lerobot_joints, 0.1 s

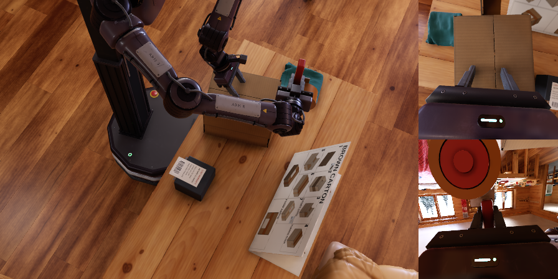R joints 69 33 -86 50 -43 63 29, 614 -87 356, -3 97 -26, -100 -4 -3, 22. L joints 85 -10 -122 91 -64 -36 8, 425 -88 214, 50 -3 -86, -6 -100 0, 58. Torso joints 933. Base. Camera 564 -944 1624, -12 40 -91, 96 28 0
{"right_j1.pos": 69.4, "right_j2.pos": 32.8, "right_j3.pos": -86.0, "right_j4.pos": 50.1, "right_j5.pos": -43.2, "right_j6.pos": 63.0, "right_j7.pos": 28.9, "right_grip.pos": 20, "left_j1.pos": 84.7, "left_j2.pos": -10.1, "left_j3.pos": -121.6, "left_j4.pos": 90.6, "left_j5.pos": -63.7, "left_j6.pos": -35.7, "left_j7.pos": 8.5, "left_grip.pos": 53, "t1.pos": 933.3, "forward.pos": 0.0, "left.pos": 0.0, "turn_left.pos": 0.0}

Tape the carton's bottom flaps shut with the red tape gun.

{"right_j1.pos": 69.7, "right_j2.pos": 32.7, "right_j3.pos": -86.1, "right_j4.pos": 49.8, "right_j5.pos": -43.9, "right_j6.pos": 63.4, "right_j7.pos": 29.8, "right_grip.pos": 11, "left_j1.pos": 84.4, "left_j2.pos": -10.0, "left_j3.pos": -122.0, "left_j4.pos": 90.2, "left_j5.pos": -63.1, "left_j6.pos": -35.6, "left_j7.pos": 8.1, "left_grip.pos": 53, "t1.pos": 933.0, "forward.pos": 0.0, "left.pos": -0.2, "turn_left.pos": 0.0}
